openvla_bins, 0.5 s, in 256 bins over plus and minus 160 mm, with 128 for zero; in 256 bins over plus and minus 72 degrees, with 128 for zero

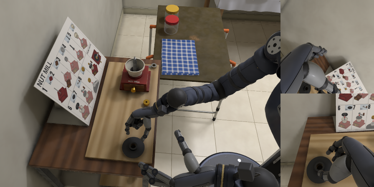R -19 161 903, -26 92 31, -90 -34 27, 30, tips 15 15 124, 15 78 125, 6 43 75, -10 40 66, -22 39 60. L 51 140 569, -60 -58 56, 75 -65 13, 96, tips 15 12 123, 21 -106 124, 4 -106 125, -13 -107 122, -28 -104 102. Base. Camera 900, -1 -61 -80

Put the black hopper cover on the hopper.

126 139 133 128 128 128 81 128 128 128 128 128 128 128 128 128 128 128 128 128 128 128 128 128 128 128 128 128 255 128 128 128 128 128 128 128 128 128 128 128 128 128 128 128 128 128 128
